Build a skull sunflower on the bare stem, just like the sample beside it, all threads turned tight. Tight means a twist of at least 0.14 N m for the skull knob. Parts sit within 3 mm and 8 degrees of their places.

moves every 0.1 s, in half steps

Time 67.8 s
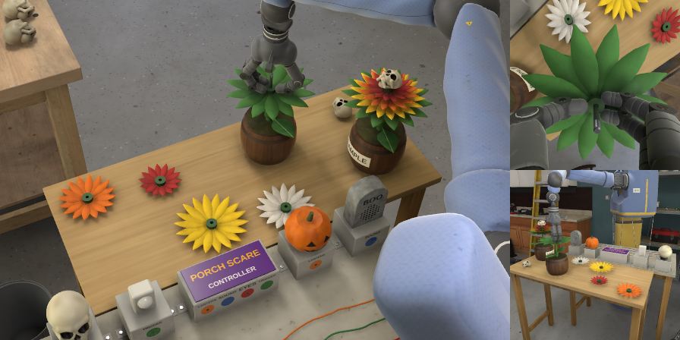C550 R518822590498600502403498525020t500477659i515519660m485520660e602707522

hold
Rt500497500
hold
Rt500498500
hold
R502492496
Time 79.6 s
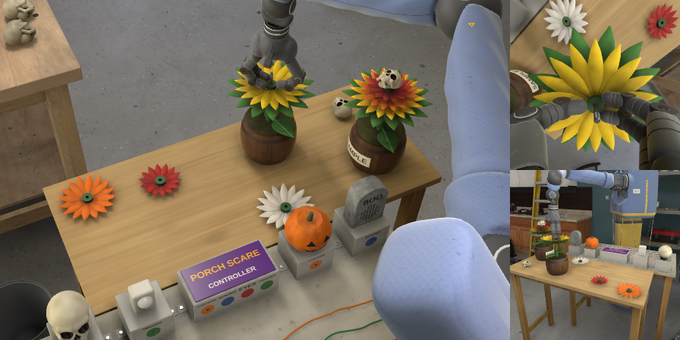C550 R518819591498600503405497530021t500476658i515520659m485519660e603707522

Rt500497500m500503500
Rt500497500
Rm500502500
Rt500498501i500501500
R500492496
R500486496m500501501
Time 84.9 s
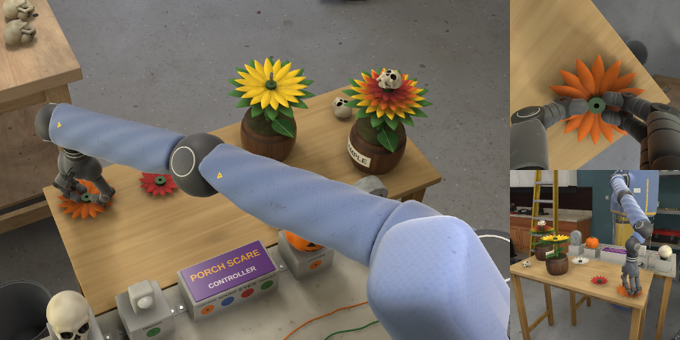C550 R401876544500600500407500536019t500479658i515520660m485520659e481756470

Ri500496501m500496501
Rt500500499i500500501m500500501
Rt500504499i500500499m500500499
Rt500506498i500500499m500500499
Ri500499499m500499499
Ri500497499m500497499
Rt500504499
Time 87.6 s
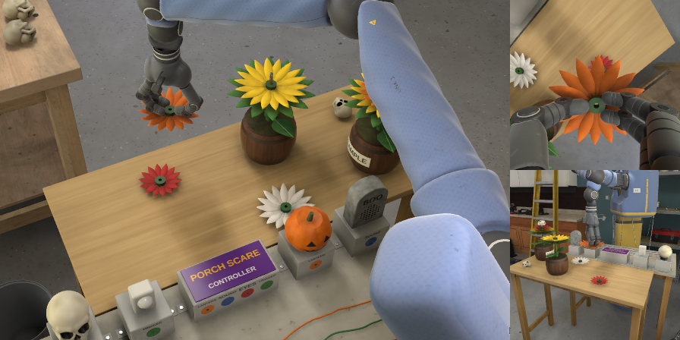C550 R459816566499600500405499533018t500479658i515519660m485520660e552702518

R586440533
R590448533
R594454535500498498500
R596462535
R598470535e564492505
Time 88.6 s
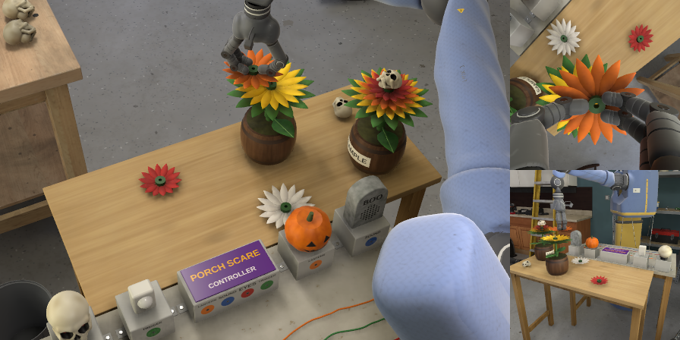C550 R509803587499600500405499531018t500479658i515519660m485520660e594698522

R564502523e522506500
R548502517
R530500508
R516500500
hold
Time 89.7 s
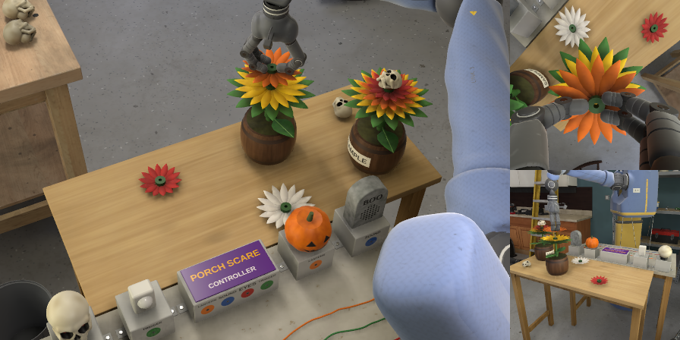C550 R518806591500600502405500530018t500479658i515519659m485519660e601699521

R502512498
R500512496
R500514496
R500528498
R500536498
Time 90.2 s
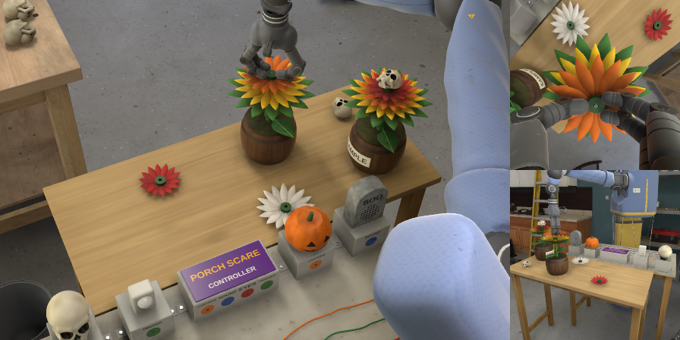C550 R518812591500600503405500530018t500479658i515519659m485519659e601702522

R502530496
R502516496
R502504496
hold
hold
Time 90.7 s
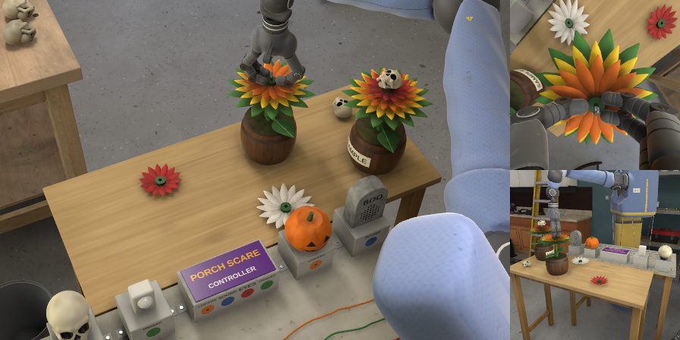C550 R518815591500600503405499531018t500479658i515519659m485519659e601704522

R500498498t500503499i500497499m500497499
Rt500501500i500499500m500499500
Rt500499500i500501500m500501500
Rt500498500i500502500m500502500
Rt500497500i500503500m500503500
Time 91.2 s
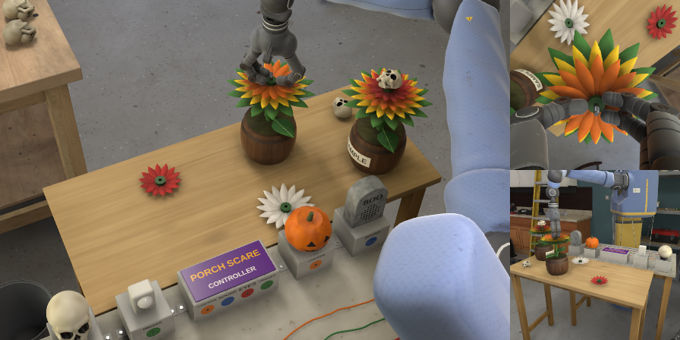C550 R518816591500600503405499531020t500478658i515520659m485520660e601704522

Ri500503500m500503500
hold
Rt500498500i500503500m500502500
R502496496t500498501i500503501
R502488496t500498501
R498480494t500498501
R488476490t500499500i500500501
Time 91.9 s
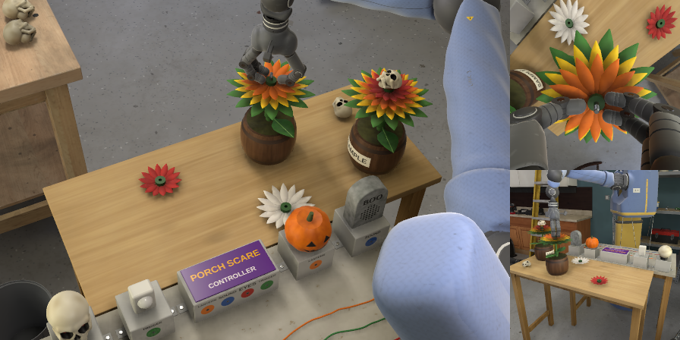C550 R518814591500600503405499531026t500475658i515524659m485523659e601703522

R476476484t500501500e468488502
R456476476500498500500t500501500m500501501e456486502
R436476467500496500500e446488501
R418482459500496500500e432490501
R406486453500496500500e424488499
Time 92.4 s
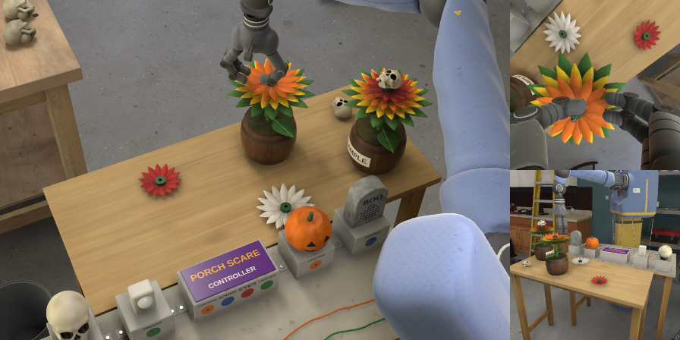C550 R504809585500600502404499528026t500475658i515523660m485523660e592699522

R399492451498494500500
R401500451498494500500
R407524451500494502500
R414546455500494502500
R422564461e418530495
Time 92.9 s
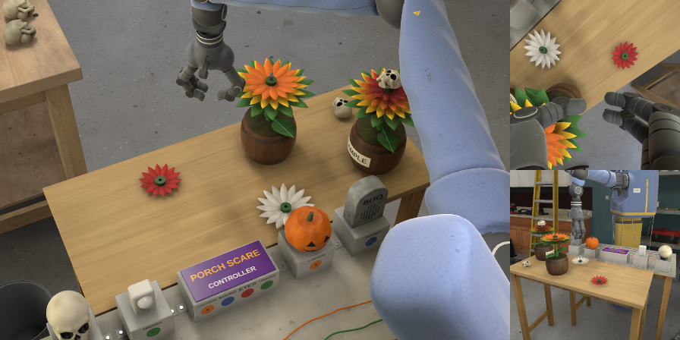C550 R479814573500600502403500523026t500475658i515523660m485524660e572700521

R428574463498496502500
R436582467500494502500
R440586469500494502500
R446590471500494502500
R448592471500494502500e428554485
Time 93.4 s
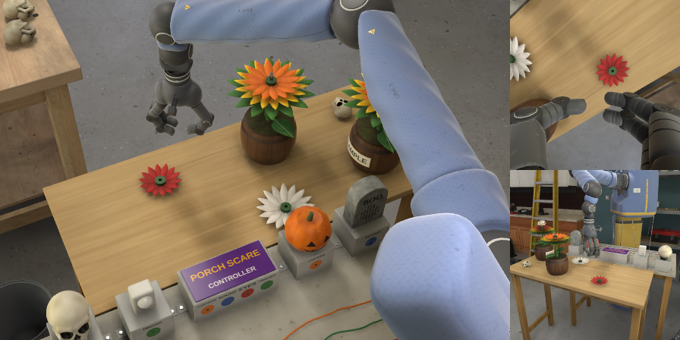C550 R461837565500600500402500519026t500475658i515523660m485524660e553711519

R450592473500494502500
R452590473500494502500
R460582480
R468570484502496502500
R476554486
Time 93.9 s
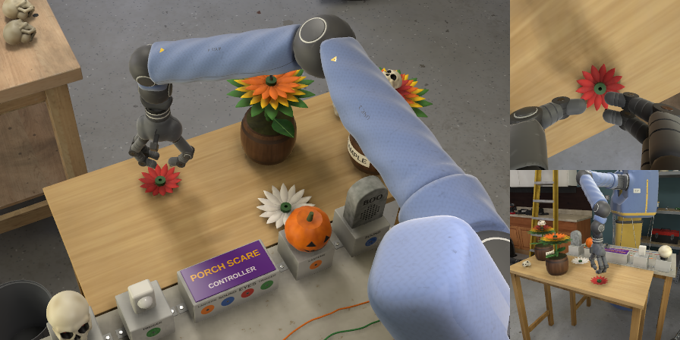C550 R449861559500600500401500514026t500475658i515523660m485524660e537724515

R482538488
R492518492
R498502496
hold
R502496498500500500500
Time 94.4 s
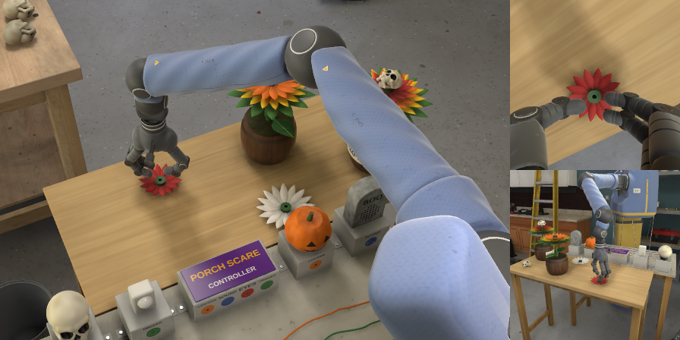C550 R446866558500600500401499514026t500475658i515523660m485524660e534728514

hold
hold
R504512496e482516494
R506526496e480524492
R504532496e480528490
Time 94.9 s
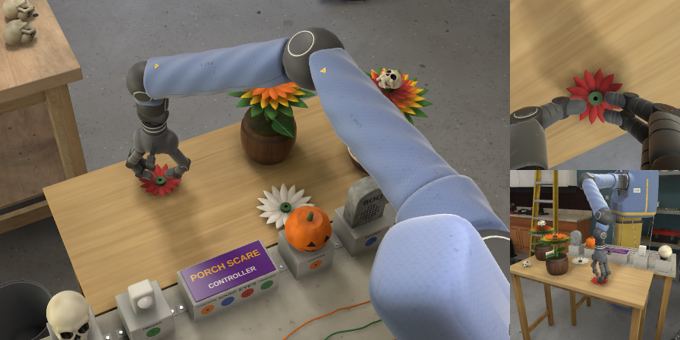C550 R447869558500600500401500514026t500475658i515523660m485524660e533730513

R500528496
R500520496
R502514498
R502506498
hold
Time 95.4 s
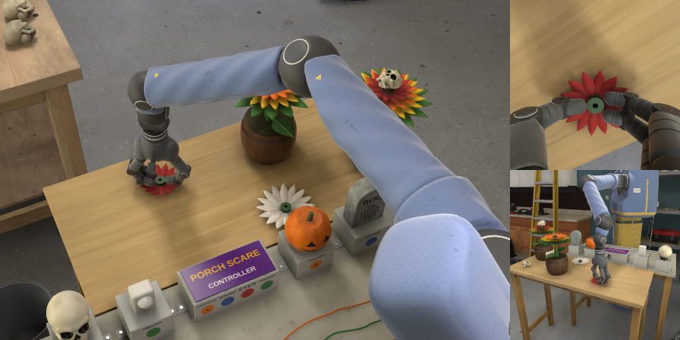C550 R447875558500600500401500514025t500475658i515523660m485523660e532733512

hold
Rt500505500i500495500m500496500
hold
Rm500496500
Rt500498500i500496501m500496501
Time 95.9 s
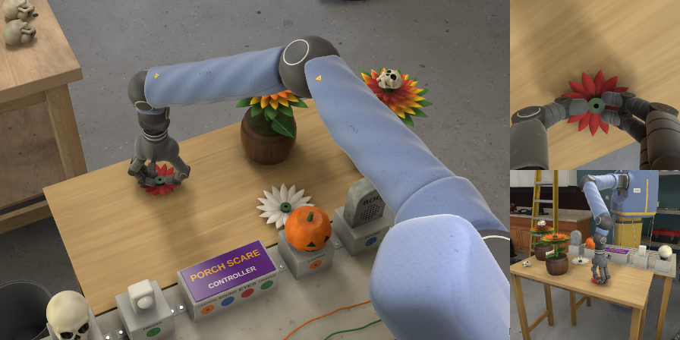C550 R447875558500600500401500514018t500479658i515519659m485520659e532733512

Ri500496501m500501501
Ri500495500
Ri500499500
Rt500503500m500498500
Rt500505499i500499499m500497499
Rt500506498i500498499m500495499
Ri500497499
Ri500496498
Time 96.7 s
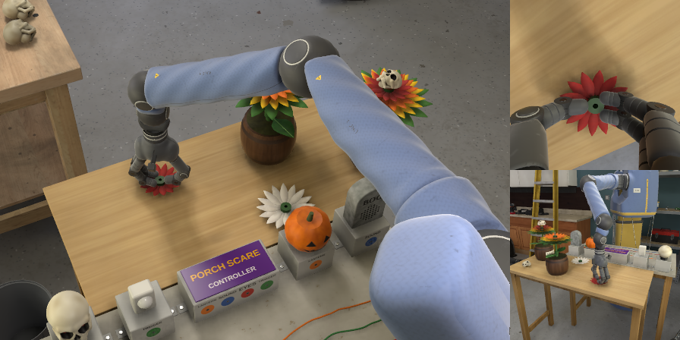C550 R447875558500600500401500514016t500478658i515516660m485518660e532733512

R502494498
R502488498
R506476498i500497499
R510464500t500503499
R516454504
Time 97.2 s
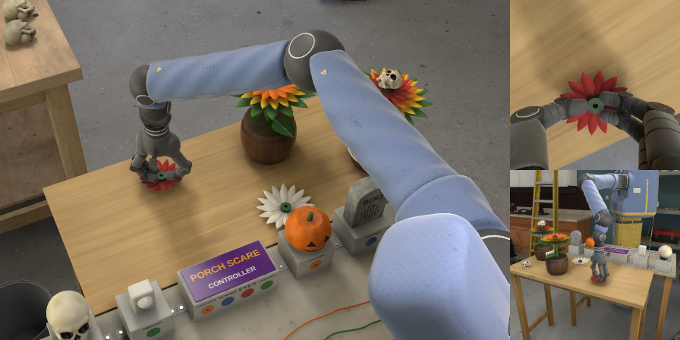C550 R448870559500600500401499514016t500479658i515516660m485518660e534731513

R522442506500502500500
R530426510500504500500
R538412512500504498500
R544402516500504498500e538448512
R546398518498506500500t500504499e540446510
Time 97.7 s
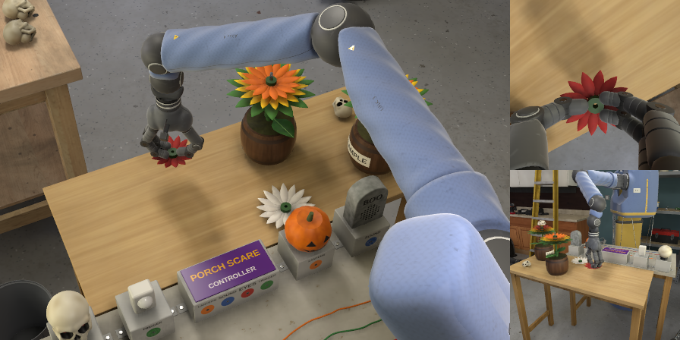C550 R457849563499600501401499517016t500478658i515516660m485518660e546719518

R548400519498506500500t500504498m500495497e540450508
R550400521500506498500i500496498
R552404521500504498500
R552402521498504498500
R556408523498506498500
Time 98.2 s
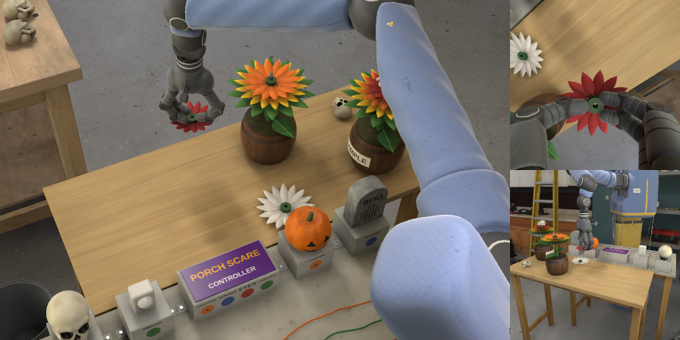C550 R470824569499600500402499521016t500479658i515516660m485518660e562705521

R560410525e542468502
R566416527500504498500e546466500
R572422529500506498500
R580436533500506498500
R588450537500506500500
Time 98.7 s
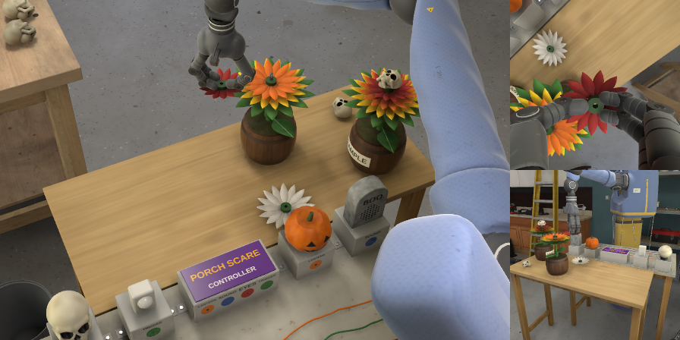C550 R490805578499600500403499526016t500479658i515516660m485518660e579697521

R594466541
R598476541500504498500t500504499i500497499e550500501
R590484539500504498500e540502500
R578492531500504498500e532508500
R562500525500504498500t500503499i500498499m500496498e524512500
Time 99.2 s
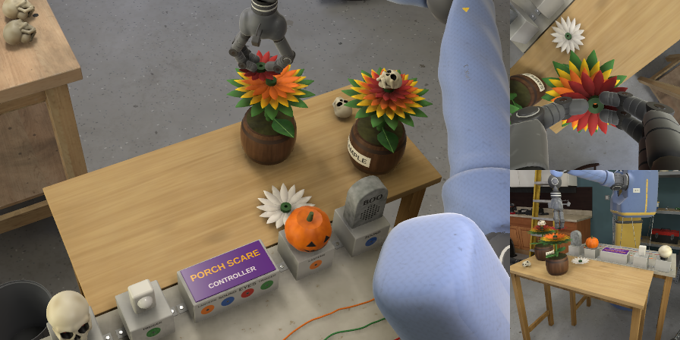C550 R512801588499600500404499530016t500478659i515515660m485518660e596697521

R548504519e512514502
R532504512e502510502
Re494508502
hold
hold
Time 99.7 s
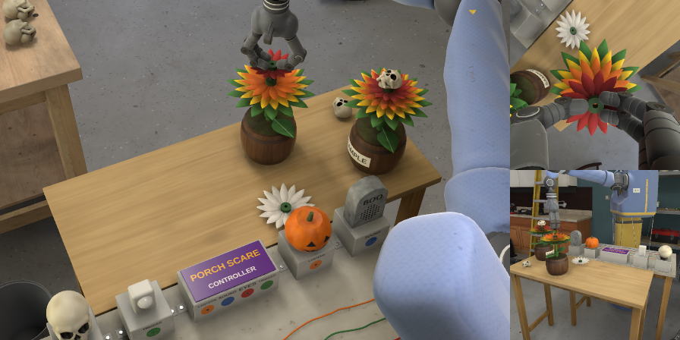C550 R518802591500600500405500530016t500478659i515516660m485518660e600698521

hold
R500504494500500502500
R500512492
R502516492500500502500
R500512494
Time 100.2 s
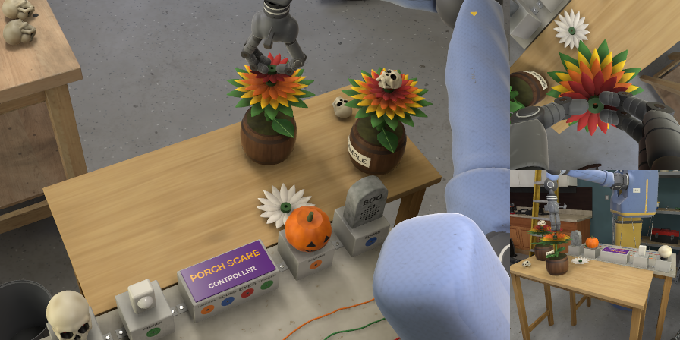C550 R518806590499600500405499530016t500478659i515516660m485518660e601700521

R500510496
R500510496
R500512496
R502514496
R502514496
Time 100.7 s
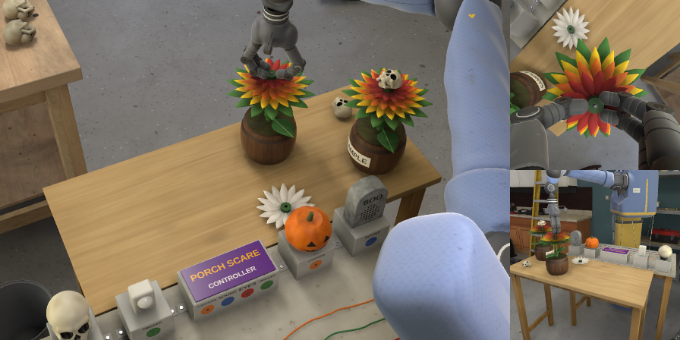C550 R518810590499600500405499530016t500478659i515516660m485518660e601702522

R502512496
hold
hold
hold
Rt500502499m500497498
R500496498t500501500i500499500m500499500
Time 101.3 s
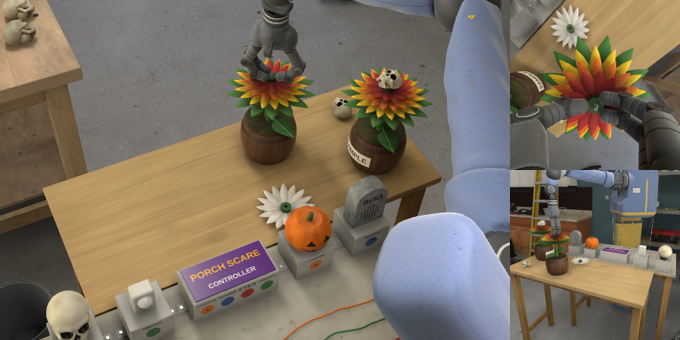C550 R518812590499600500405499530016t500478659i515516660m485518660e601702522

Rt500499500i500501500m500501500
R500496496t500498500i500503500m500502500
Rt500496500i500504500m500504500
Rt500495500i500505500m500505500
Rt500498500i500506500
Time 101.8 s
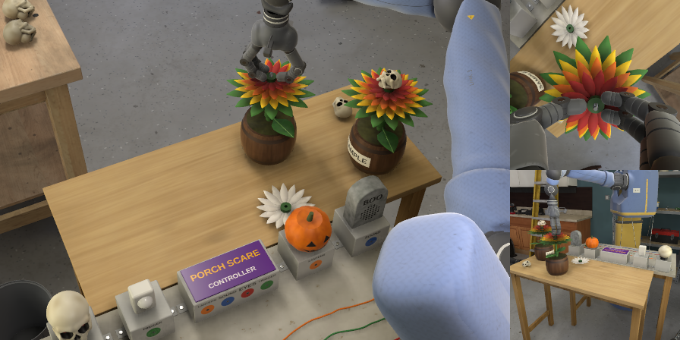C550 R518812590499600500405499530023t500475659i515519660m485521660e601702522

hold
Rm500502500
hold
hold
R502488496
R502478496500496500500e486490500
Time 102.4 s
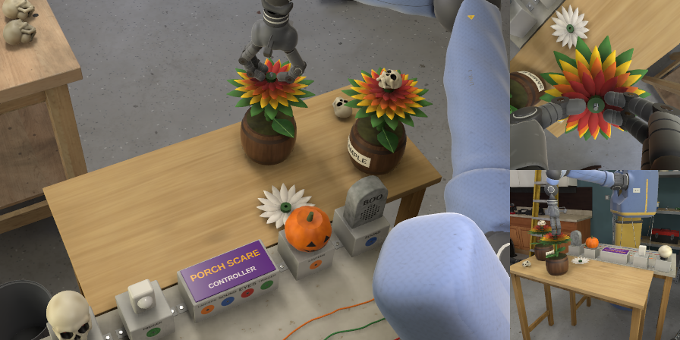C550 R518811590499600500405499530027t500474659i515524660m485524660e601702522

R500472496500476498500
R500470496502454498500m500499500
R500470498502430498500
R504474498502412498500e484480498
R502474498500404498500e482476496
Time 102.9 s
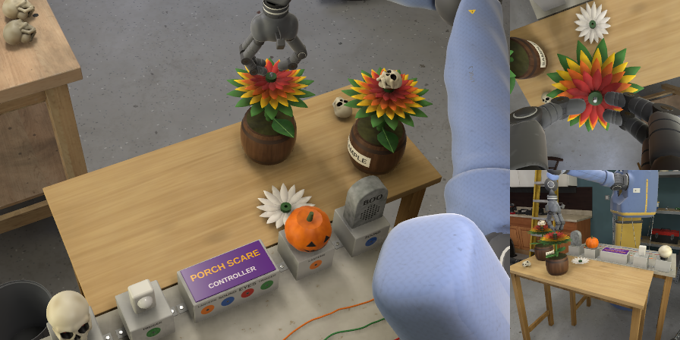C550 R518805590500600500402500481027t500474659i515524660m485523660e600697521

R502472496500402500500e484480498
R500476496500402500500e484484498
R502486496502404498500e484486498
R502494496502404498500e480490500
R500496496500402500500
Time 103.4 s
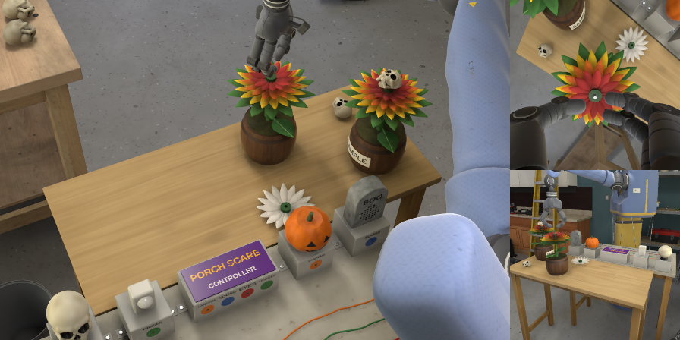C550 R518801590500600500454500411027t500474659i515524660m485523660e599692520

R500496498500402500500e482486498
R502496498502402500500
R500494496502400500500
R500494496502400498500e480486498
R502496496502402498500
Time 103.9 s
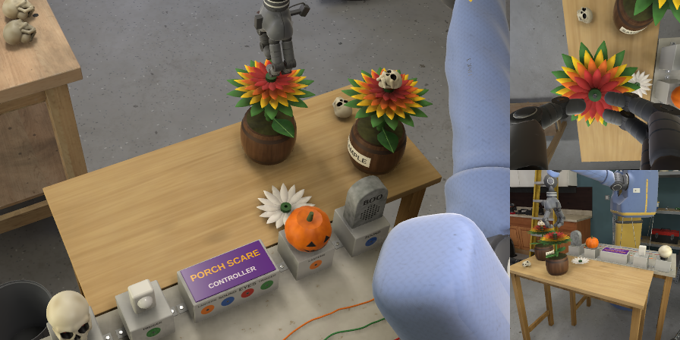C550 R518801591500600500543500410027t500474659i515524660m485523660e598687519

R500496496500402500500
R502498496500402500500
R502496496500402500500
R502496496502402500500
R500496496502404500500
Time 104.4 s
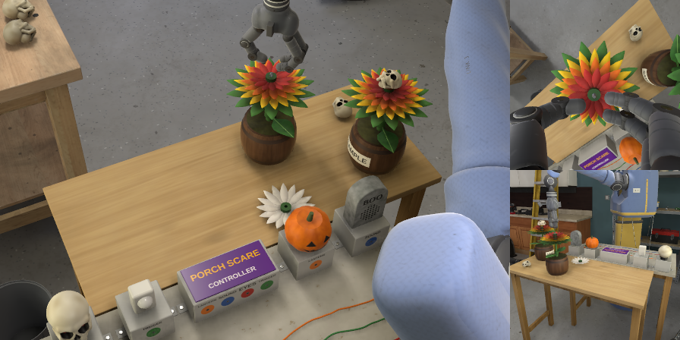C550 R518801591500600500598500478027t500474659i515524660m485523660e597685518

R500496496500404498500
R500496496500404498500
R500496496500422500500
R502496496500458500500
hold
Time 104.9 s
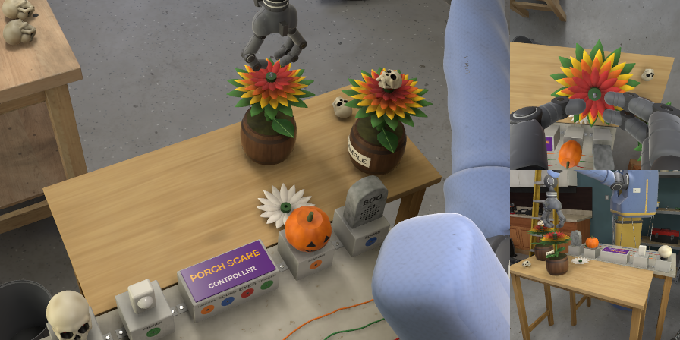C550 R518801590500600500588500548027t500474659i515524660m485523660e597685519

hold
hold
Rt500494506i500506506m500507506
Rt500477517i500526517m500526517
Rt500451520i500550519m500550519
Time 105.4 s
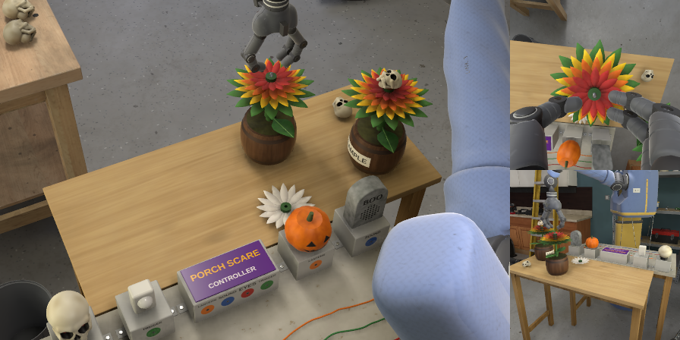C550 R518801590500600500588500548054t500462670i515538672m485538672e597685518

Rt500445513i500557512m500557512
Rt500456502i500539503m500539503
hold
Rt500491497i500509498m500509498
hold
